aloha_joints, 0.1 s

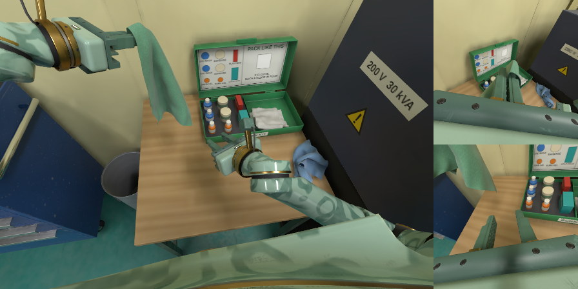R joints 6 28 -44 131 8 -71 58, 411 -79 239, 82 32 -48, 36 -93 -1, 35. L joints 101 52 -100 118 50 -22 56, 521 63 479, 59 -75 -30, -78 -62 -1, 2. Torso joints 442. Base. Head -11 56. Camera 105 -14 687, 55 -11 -83, -20 -98 0
[1.764, 0.901, -1.740, 2.064, 0.879, -0.380, 0.975, 0.02, 0.106, 0.486, -0.772, 2.289, 0.134, -1.233, 1.010, 0.32, 0.442, 0.000, 0.000, 0.000, -0.199, 0.980]

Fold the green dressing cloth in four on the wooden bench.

[1.579, 0.905, -1.538, 2.092, 0.924, -0.528, 0.940, 0.04, 0.105, 0.487, -0.773, 2.287, 0.130, -1.228, 1.010, 0.32, 0.443, 0.000, 0.000, 0.000, -0.198, 0.980]
